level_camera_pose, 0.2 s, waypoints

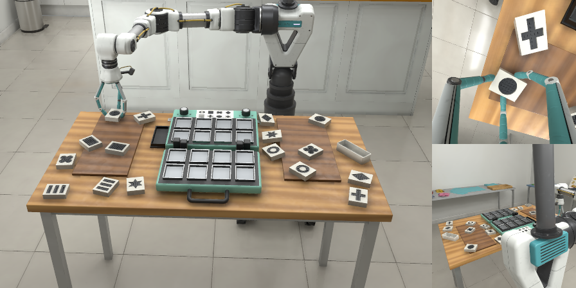R -406 946 1742, 0 100 -1, -21 -1 -98, 55, tips 0 -30 198, 32 16 199, -32 16 199. Base. Camera 976, 0 53 85, 100 0 0
R399736685500600499479499402055t500500500i500500500m500500500 B500500500

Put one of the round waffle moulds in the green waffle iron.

R411720680499600500480500402040t500508498i479492495m520491495
